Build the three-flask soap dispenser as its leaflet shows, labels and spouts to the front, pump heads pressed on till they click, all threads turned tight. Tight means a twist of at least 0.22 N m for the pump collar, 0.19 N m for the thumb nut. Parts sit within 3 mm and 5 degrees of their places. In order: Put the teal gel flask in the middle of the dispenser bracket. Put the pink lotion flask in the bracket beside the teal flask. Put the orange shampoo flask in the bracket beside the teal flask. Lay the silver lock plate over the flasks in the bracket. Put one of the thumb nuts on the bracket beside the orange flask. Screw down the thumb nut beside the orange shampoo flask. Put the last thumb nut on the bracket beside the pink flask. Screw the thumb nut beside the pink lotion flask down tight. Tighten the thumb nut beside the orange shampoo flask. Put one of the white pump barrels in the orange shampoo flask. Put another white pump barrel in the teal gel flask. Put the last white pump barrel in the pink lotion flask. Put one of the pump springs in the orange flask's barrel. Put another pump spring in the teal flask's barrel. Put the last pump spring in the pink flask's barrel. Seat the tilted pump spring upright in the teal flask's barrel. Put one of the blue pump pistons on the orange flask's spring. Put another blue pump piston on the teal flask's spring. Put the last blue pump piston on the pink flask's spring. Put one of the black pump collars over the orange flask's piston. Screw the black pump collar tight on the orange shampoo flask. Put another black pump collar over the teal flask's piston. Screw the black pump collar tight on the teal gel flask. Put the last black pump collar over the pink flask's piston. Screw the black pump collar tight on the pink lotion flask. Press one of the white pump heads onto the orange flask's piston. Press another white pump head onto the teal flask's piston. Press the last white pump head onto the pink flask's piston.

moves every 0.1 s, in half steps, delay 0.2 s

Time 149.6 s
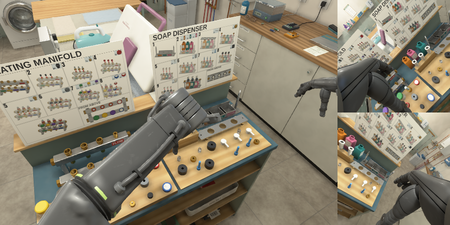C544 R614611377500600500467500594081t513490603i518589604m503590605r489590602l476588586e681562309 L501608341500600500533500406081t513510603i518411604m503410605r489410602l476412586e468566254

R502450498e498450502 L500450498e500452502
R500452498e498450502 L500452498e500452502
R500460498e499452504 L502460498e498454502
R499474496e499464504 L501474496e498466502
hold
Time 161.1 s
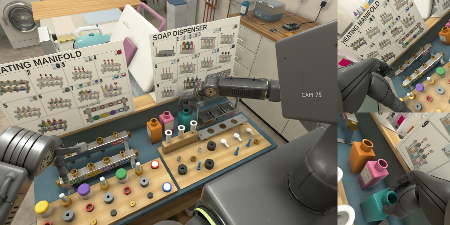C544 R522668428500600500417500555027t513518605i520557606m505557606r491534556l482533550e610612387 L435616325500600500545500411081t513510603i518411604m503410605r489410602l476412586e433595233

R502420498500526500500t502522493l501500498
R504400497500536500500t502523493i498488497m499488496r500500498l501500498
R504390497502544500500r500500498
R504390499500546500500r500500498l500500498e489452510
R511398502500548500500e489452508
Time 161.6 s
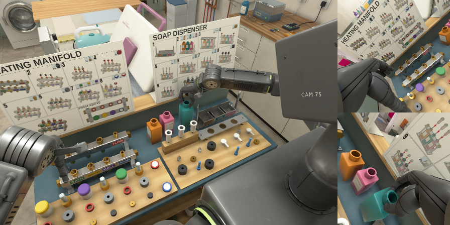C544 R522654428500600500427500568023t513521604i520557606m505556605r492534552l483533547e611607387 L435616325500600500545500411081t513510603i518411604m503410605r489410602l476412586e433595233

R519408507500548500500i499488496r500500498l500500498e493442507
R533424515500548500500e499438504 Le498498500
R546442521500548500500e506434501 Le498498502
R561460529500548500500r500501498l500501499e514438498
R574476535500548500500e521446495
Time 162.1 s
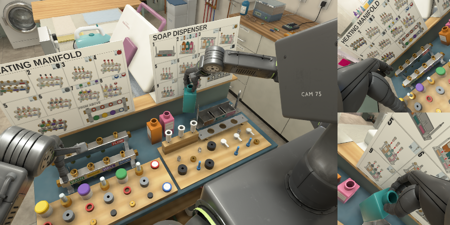C544 R526634430500600500456500590023t513520605i520556605m504556605r492533549l482533545e610596389 L435616325500600500545500411081t513510603i518411604m503410605r489410602l476412586e433595233

R588492543500546498500e531446489
R595502548500546498500e532448487
R599510549500546500500r500501499l500501499e526452488
R599514547500548500500e519456489
R592522542500548500500e511468492
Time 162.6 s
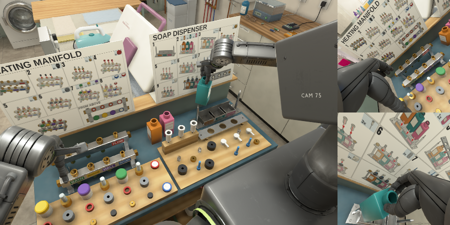C544 R543631438500600500490500600023t513520605i520556605m504556605r492534548l482534544e616583387 L435616325500600500545500411081t513510603i518411604m503410605r489410602l476412586e433595233

R581530538500546500500e504488497
R564536530500542498500
R546540523502538498500
R533544515502532498500
R524548510502530500500
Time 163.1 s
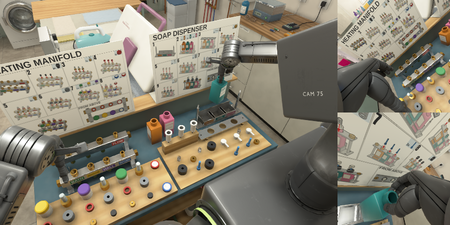C544 R561639448500600500527500596023t513520605i520556605m504556605r492535547l482535543e619579386 L435616325500600500545500411081t513510603i518411604m503410605r489410602l476412586e433595233

R517552505500528500500
R512554502500528500500e469512509
R508552501500526500500e461506510
R504546499500522500500e465504508
R502530498500514500500e477508506
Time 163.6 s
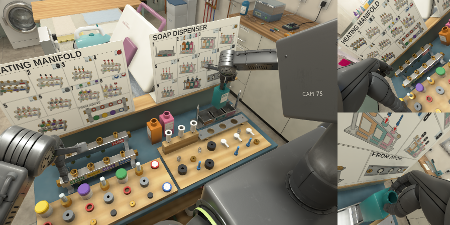C544 R565650450500600500548500588023t513520605i520556605m504556605r492535547l482535543e614582388 L435616325500600500545500411081t513510603i518411604m503410605r489410602l476412586e433595233

hold
hold
hold
R500504500502498498500
R498510500502496498500
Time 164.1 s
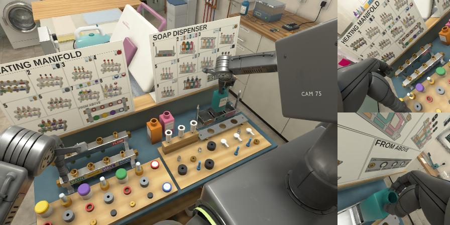C544 R565654450500600500553500585023t513520605i520556605m504556605r492535547l482535543e611583388 L435616325500600500545500411081t513510603i518411604m503410605r489410602l476412586e433595233

R498514500
R500516498
R502520498
R504526497
R502530498
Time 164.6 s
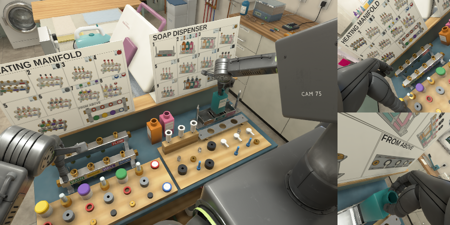C544 R564657450501600500552499586023t513520605i520556605m504556605r492535547l482535543e611584389 L435616325500600500545500411081t513510603i518411604m503410605r489410602l476412586e433595233

R502532498
R502532498
R504532497
R502524498
R502512498
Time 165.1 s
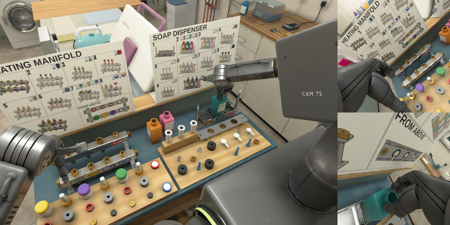C544 R565664450501600500552499586023t513520605i520556605m504556605r492535547l482535543e609588389 L435616325500600500545500411081t513510603i518411604m503410605r489410602l476412586e433595233

R502504498
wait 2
Rt501512497i499494498m501494498
Rt500501500i500499500m500499500
Rt500499500i500501500m500501500
Rt500499500i500502500m499502500
Rt500499500i500502500m500502500
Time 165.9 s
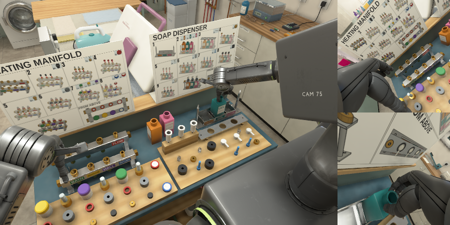C544 R565667450501600500552499586025t513519605i520557605m505556606r492535547l482535543e609590389 L435616325500600500545500411081t513510603i518411604m503410605r489410602l476412586e433595233

Rt500498500i500503500m500503500
Rt500493500i500508500m500508500r500499503l500499502
Rt500493500i500508500m501509500l501498503
Rr500499506l501498504
Rl500499502
Rl500500501
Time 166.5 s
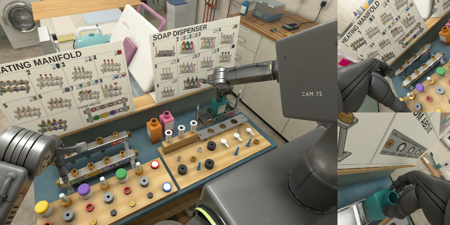C544 R565667450501600500552499586040t513513605i520565606m504565606r492534549l482534545e609590389 L435616325500600500545500411081t513510603i518411604m503410605r489410602l476412586e433595233

Rr500500502l500500501
R502484500r500500502
R500460498l500500501
R480440489l500500501e496468499
R445438474l500500501e470462501
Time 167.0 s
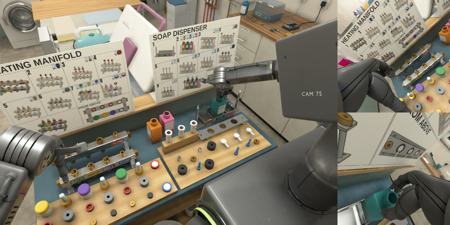C544 R565665450501600501552499586044t513510605i520567606m505568606r492534555l482533548e609590389 L435616325500600500545500411081t513510603i518411604m503410605r489410602l476412586e433595233

R411452459500502500500l500500501e432458503
R387472449t500501500l500500502e407470503
R376486447e388472497
R374494445498502500500e381478490
R376494445e378482483
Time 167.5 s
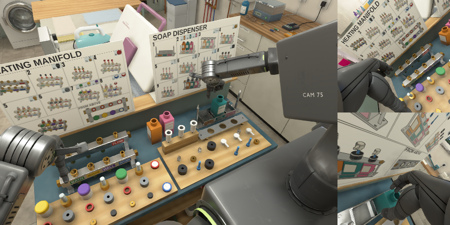C544 R546655442501600501552499585044t513511605i520567606m505568606r492534555l482533550e596581390 L435616325500600500545500411081t513510603i518411604m503410605r489410602l476412586e433595233

R376496443e377492475
R376494443500502502500e377498467
R376496445e383512462
R380500448500502502500e390528459
R389512451
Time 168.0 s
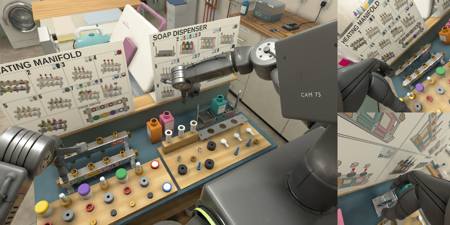C544 R520655431501600500554499584044t513511605i520567606m505568606r492534555l482533550e574578386 L435616325500600500545500411081t513510603i518411604m503410605r489410602l476412586e433595233

R413526459500502502500
R447540474
R477538485
R495526495
hold
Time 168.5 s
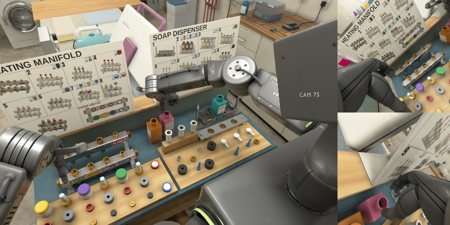C544 R499660423500600500555500583044t513511605i520567606m505568606r492534555l482533550e553588377 L435616325500600500545500411081t513510603i518411604m503410605r489410602l476412586e433595233

hold
hold
hold
hold
R506498499
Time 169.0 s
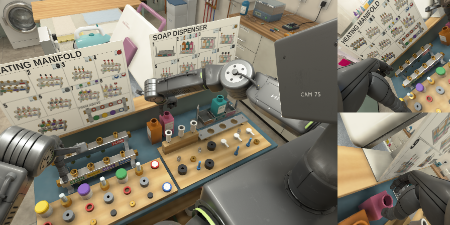C544 R499662423500600500555500584044t513511605i520567606m505568606r492534555l482533550e553589376 L435616325500600500545500411081t513510603i518411604m503410605r489410602l476412586e433595233

R506498501
hold
hold
hold
R506516497t500502500i500497500m500496500e502524502 Le498496502
R505532495t500505500i500495500m500494500e502540502
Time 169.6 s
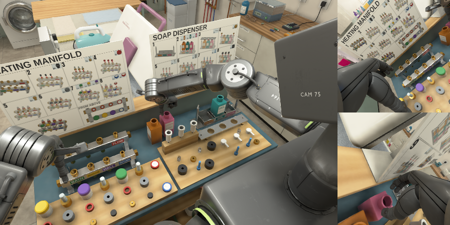C544 R500662423500600500555500584044t513511605i520567606m505568606r492534555l482533550e553589377 L435616325500600500545500411081t513510603i518411604m503410605r489410602l476412586e433595233

R506538497i500495500
R506530497t500505500i500494500m500494500
R504516497t500505500i500494500m500494500
Rt500505500i500494500m500494500
Rt500505500i500494500m500494500
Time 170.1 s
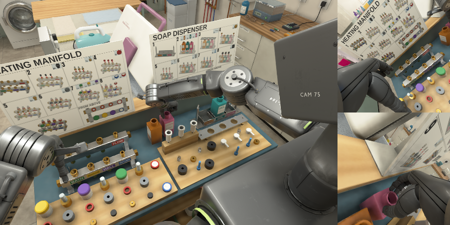C544 R500668423500600500555500584031t513516605i520560606m505561606r492534555l482533550e553595377 L435616325500600500545500411081t513510603i518411604m503410605r489410602l476412586e433595233

Rt500501499i500498499m500498499
Rt500510498i499496499m500495498r500500499l501500499
R504496499t501519494i499492497m500492496r500500498l501500498
R504474499t502525492i498489497m500489495r500500497
R504444499t502523493l501500498e500456502 Le498498500
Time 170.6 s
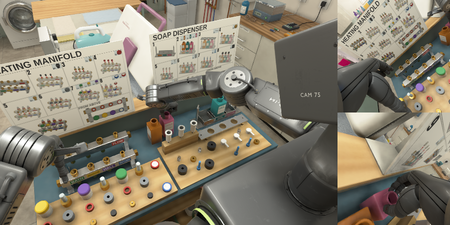C544 R500668422500600500555500584025t513519605i520556605m505557606r492534555l482533550e553596377 L435616325500600500545500411081t513510603i518411604m503410605r489410602l476412586e433595233

R506410499i498489497m499488496r500500498l500500498e500424500
R510386500r500500498l500500498e505402495
R526376508r500500498l500500498e522398499
R548382519e541404504
R576402531t502523493r500500498l500501498e565418514
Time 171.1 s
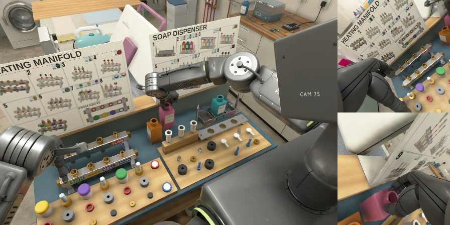C544 R500653423500600501555500584023t513520604i520556605m505556606r492534551l482533546e554584377 L435616325500600500545500411081t513510603i518411604m503410605r489410602l476412586e434595233

R600426541e582434521
R615448547e595450525
R621464550r499501498l500501499e597462523
R622472552e596472519
R622474552e595478513
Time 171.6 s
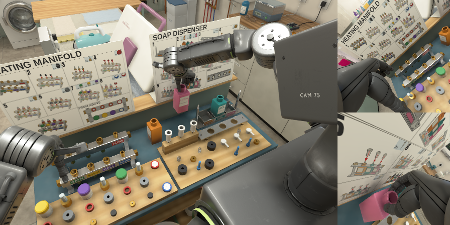C544 R519635431500600501555500584023t513520604i520556605m505556606r492534549l482534544e570566380 L435616325500600500545500411081t513510603i518411604m503410605r489410602l476412586e433595233

R621474550e595484509
R623476549e594488505
R624476551500498500500m500489495r500501499l500500499e591492502
R624476551e591502502
R624478551
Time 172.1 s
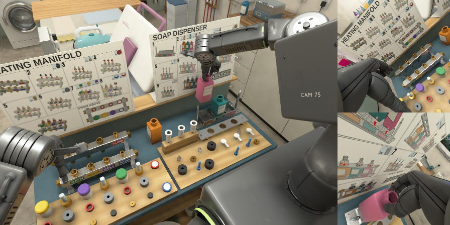C544 R545630442500600500555500584023t513520604i520556605m505556606r491535548l482535544e592560383 L435616325500600500545500411081t513510603i518411604m503410605r489410602l476412586e434595233

R621482550
R615498547
R604518542e561536502
R578540532e546546507
R554558522e532556511
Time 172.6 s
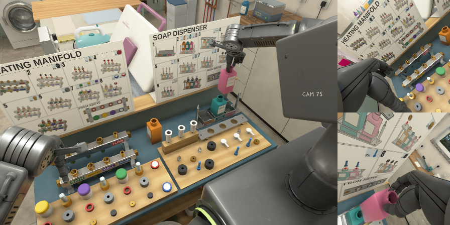C544 R571627453499600500554500584023t513520604i520556605m505556605r491535547l482535543e611562383 L435616325500600500545500411081t513510603i518411604m503410605r489410602l476412586e434595233

R532570511
R517576505e506552513
R506578499e500554514
R504578497
R502570498
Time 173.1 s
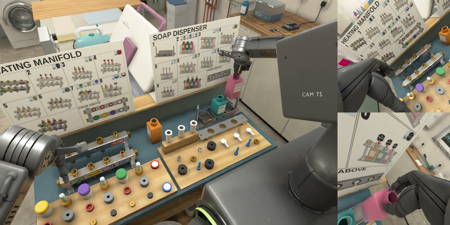C544 R580641458500600500554500584023t513520604i520556605m505556605r491535547l482535543e619572385 L435616325500600500545500411081t513510603i518411604m503410605r489410602l476412586e433595233

R502560498e495542509
R502538498e497532507
Re502520502
hold
hold
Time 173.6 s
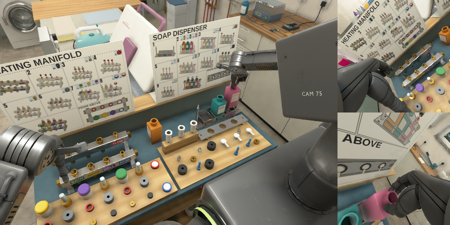C544 R581654458500600500554500584023t513520604i520556605m505556605r491535547l482535543e618582387 L435616325500600500545500411081t513510603i518411604m503410605r489410602l476412586e434595233

hold
Rt501523493r500501500
hold
R500498498
hold
hold
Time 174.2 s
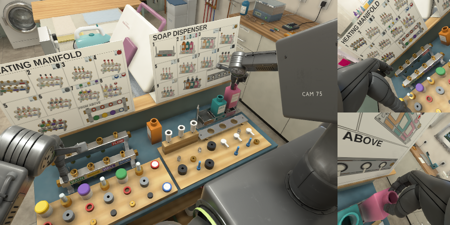C544 R581654458500600500554500584023t513520604i520556605m505556605r491536547l482535543e619583387 L435616325500600500545500411081t513510603i518411604m503410605r489410602l476412586e434595233

hold
R500506498500498500500
R500512498502496500500
R500516498
R502516498
R502520498500500502500
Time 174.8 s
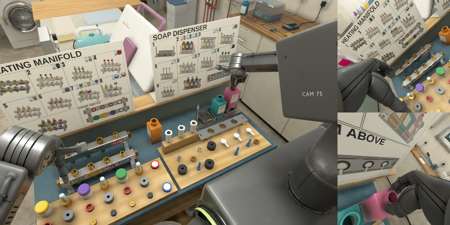C544 R580656458500600501553499585023t513520604i520556605m505556605r491536547l482535543e618583387 L435616325500600500545500411081t513510603i518411604m503410605r489410602l476412586e434595233

R502526498
R502530498e496524503
R502532498e495532505
R502532498e494526503
R502532498
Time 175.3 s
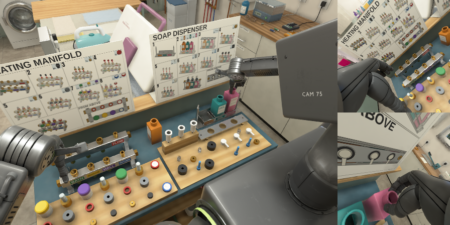C544 R580661458499600501553500585023t512520604i520556605m505556605r491536547l482535543e618586387 L435616325500600500545500411081t513510603i518411604m503410605r489410602l476412586e434595233

R502522498
R502512498
hold
hold
hold
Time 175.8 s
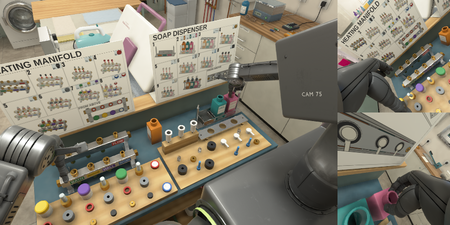C544 R580667458499600501553500585023t512520604i520556605m505556605r491536547l482535543e617590388 L435616325500600500545500411081t513510603i518411604m503410605r489410602l476412586e434595233

Rt500512497i499494498m500494498
Rt500499500i500499500m500499500
Ri500501500m500501500
Rt500499500i500502500m500502500
Rt500499500i500502500m500502500
Rt500498500i500503500m500503500
Rt500493500i500508500m500508500r500499503l500500502
Rt500493500i500509500m500508500l500499502
Rr500498506l501498505
Rt500498500m501503500l500499503
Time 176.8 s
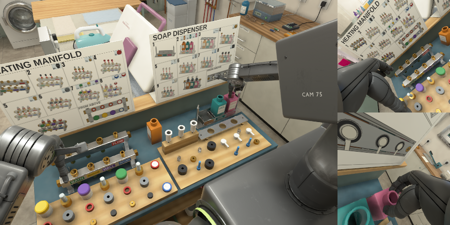C544 R580667458499600501553500585037t512514605i520563605m505564606r492535548l481535544e617590388 L435616325500600500545500411081t513510603i518411604m503410605r489410602l476412586e433595233

Rr500500503l500500502
Rr500500502l500500501
R500486498r500500502l501500501
R500462498l501500501
R482446489500498500500l500500501
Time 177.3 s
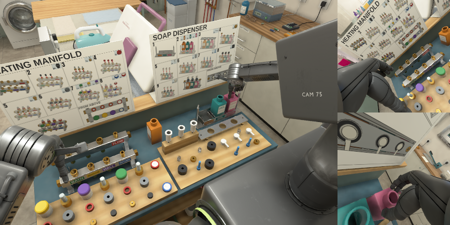C544 R580666458499600501553500585045t512511605i520568605m506568606r492534554l482533548e617590388 L435616325500600500545500411081t513510603i518411604m503410605r489410602l476412586e434595233

R453442473500496500500r500500501l500500501
R422456458500494498500l500500501
R401476449e449482510
R388496443498494498500l500500501e433490513
R385504441e425496512
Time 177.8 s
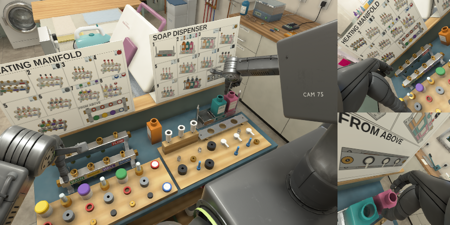C544 R571657453499600501550499586045t512511605i520568605m506568606r492534556l482533549e617586387 L435616325500600500545500411081t513510603i518411604m503410605r489410602l476412586e434595233

R385506439498494500500e416492509
R385506439e410488504
R385506439500494500500e399484500
R385506441e396482492
R387506441500494500500e395492488
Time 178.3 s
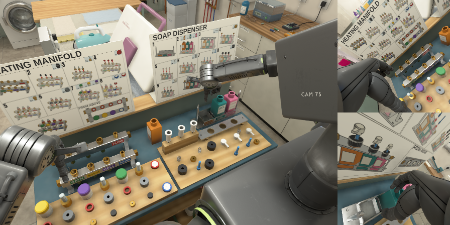C544 R545658440500600500548500588045t512511605i520568605m506568606r492534556l482533550e600584390 L435616325500600500545500411081t513510603i518411604m503410605r489410602l476412586e433595233

R387506441e392494481
R387506441500494502500e397500476
R387504441500494502500e396510472
R387506441e404522467
R387506441498496500500e400528459
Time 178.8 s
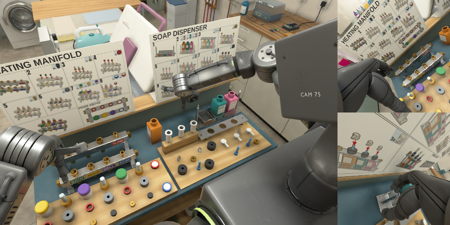C544 R520660428500600501544499590045t512511605i520568605m506568606r492534556l482533550e577581387 L435616325500600500545500411081t513510603i518411604m503410605r489410602l476412586e433595233

R389506441500494500500e408538456
R390506443e411548449
R405506448500496502500e421540448
R425504459500496502500
R453502473
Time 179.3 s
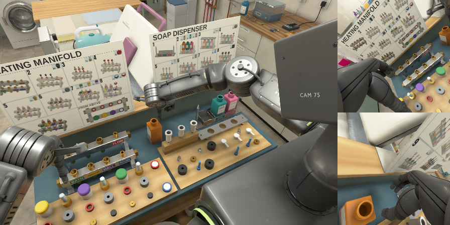C544 R494661415501600500541500591045t512511605i520568605m506568606r492534556l482533550e556588378 L435616325500600500545500411081t513510603i518411604m503410605r489410602l476412586e433595233

R477500485
hold
hold
hold
hold
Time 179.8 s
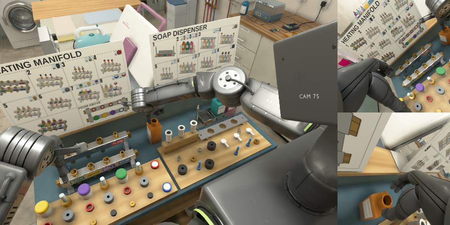C544 R485662411500600500540500592045t512511605i520568605m506568606r492534556l482533550e547592372 L435616325500600500545500411081t513510603i518411604m503410605r489410602l476412586e433595233

hold
hold
R506498499
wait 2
R504498499
hold
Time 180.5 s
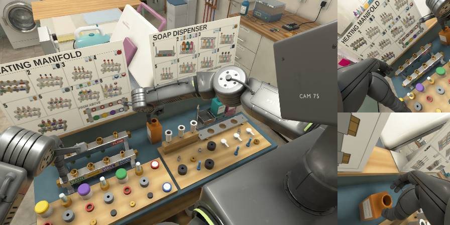C544 R486662411500600500539500592045t512511605i520568605m506568606r492534556l482533550e547592372 L435616325500600500545500411081t513510603i518411604m503410605r489410602l476412586e433595233

hold
R504516499t500505500i500495500m500494500
R506532499
R506538497t500505500i500495500m500494500e493538495
R504530499t500505500i500495500m500494500e497534494
R504516499t500504500i500495500m500494500e497524496
R504506499500500500500t500505500i500495500m500494500
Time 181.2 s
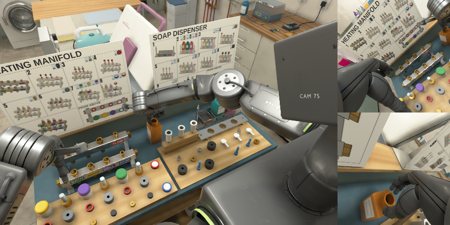C544 R486666411500600500539500592035t512515605i520563605m506562606r492534556l482533550e546595371 L435616325500600500545500411081t513510603i518411604m503410605r489410602l476412586e433595233

Rt500505500i500494500
Rt500500499i500494500m500499499
Rt500505499i500498499m500496498
R504496497t501514496i499495498m499492497r500500498l501500499
R504476497500494500500t502520495i499494498m499491497l501500498
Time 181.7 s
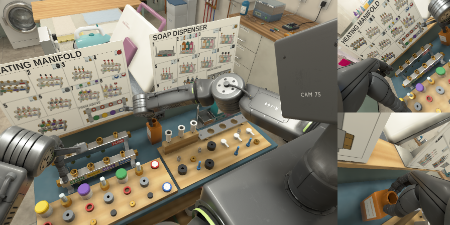C544 R486668411500600500539500592027t512517605i520556606m506557606r492534556l482533550e546598371 L435616325500600500545500411081t513510603i518411604m503410605r489410602l476412586e433594233

R508450501500488500500r500500497
R519428507500474500500t502517496i499493498l501500498
R535414515500464500500t502517496i499492498m500491497r500500498l500500498
R554416524500456502500t502519494i498491497m500490496r500500498l500500498e585412549
R572424531500454500500t502522494i498490497m500489496r500500498l500500498
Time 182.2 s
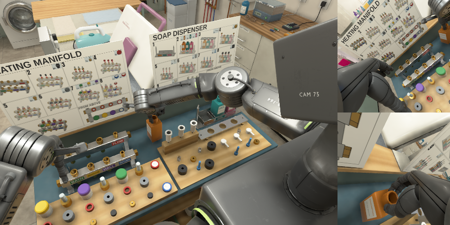C544 R487662411500600500533500594024t513520604i520556605m505556605r492534553l483533548e550592375 L435616325500600500545500411081t513510603i518411604m503410605r489410602l476412586e433594233

R587434539498454500500t502523493i498489497m500488496r500500498
R596442544498454500500r500500498l500501498
R603446547498454500500r500500498
R605448548500454500500
R605448548500454500500
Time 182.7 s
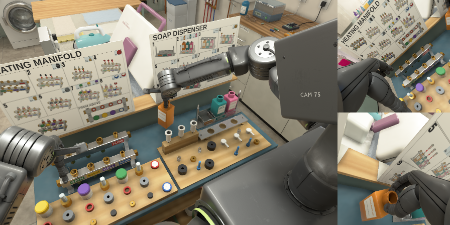C544 R502646418500600500499500600023t513520604i520556605m505556606r492534550l482533545e574576385 L435616325500600500545500411081t513510603i518411604m503410605r489410602l476412586e433595233

R605450548500454500500m500488495r500501499l500501499
R605450548498454498500
R603450549498454500500e615496486
R601456547500452500500e604502481
R596464544500452500500t501523493r500501499e592510479
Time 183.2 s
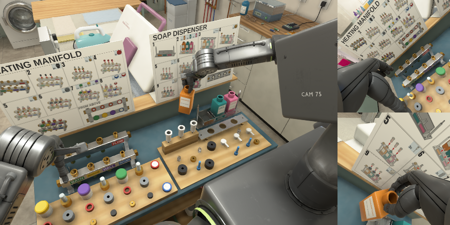C544 R524635429500600500464500593023t513520604i520556605m505556606r492534548l482535543e604572387 L435616325500600500545500411081t513510603i518411604m503410605r489410602l476412586e434595233

R583480537500454500500e572518482
R570496531500458500500
R550514524500464500500
R537526516502468500500
R526536510502470500500
